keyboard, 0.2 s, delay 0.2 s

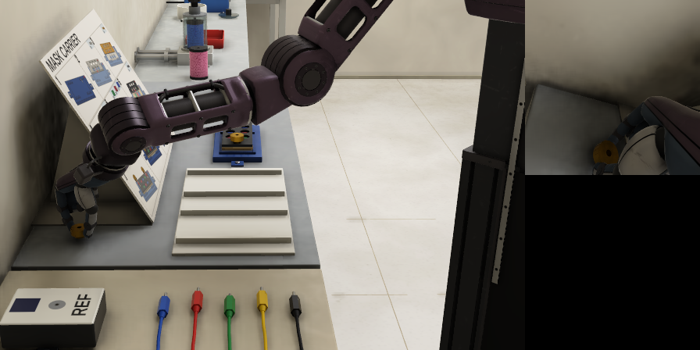R -270 500 990, 0 100 0, -84 0 55, 11, tips 13 23 104, 12 56 105, 6 38 53, -8 34 48, -18 34 44. Base. Camera 522, 0 38 92, 100 -1 0

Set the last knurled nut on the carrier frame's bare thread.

> d24 r8 s18 q5 x11
